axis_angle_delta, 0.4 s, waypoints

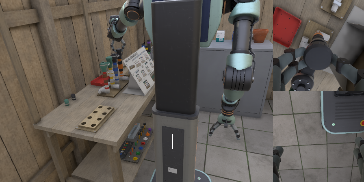R 119 -236 685, 0 0 -100, 0 100 0, 126, tips 0 -75 146, 12 74 147, -12 74 147. L 524 606 1063, -1 0 -100, 37 -93 0, 40, tips 0 29 145, 12 -30 147, -12 -25 146. Base. Camera -896 -161 1451, 82 37 -43, 37 -92 -8

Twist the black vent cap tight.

right position: 0.0 0.0 0.0; rotation: 0.03 0.99 -0.10 0.1
left position: 0.1 0.0 -0.3; rotation: 0.00 -0.01 -1.00 50.0; gripper: 2.4; thumb: 0.0 -3.6 -1.6; index: 0.0 3.3 -1.2; middle: 0.0 2.8 -1.1
base: 0.0 0.0 0.0
